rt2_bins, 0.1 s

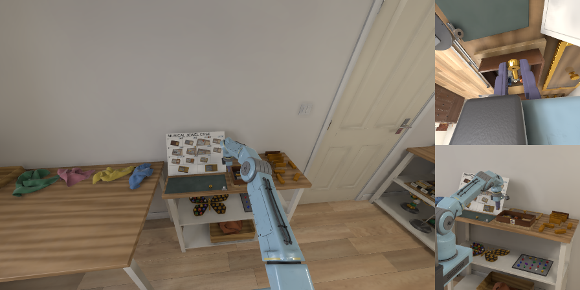R 766 25 886, -1 -8 -100, 100 0 -1, 20. Base. Camera 29 175 1535, 85 -8 -52, -10 -100 0

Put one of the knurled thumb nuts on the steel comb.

0 121 118 129 115 128 128 216 128 128 128
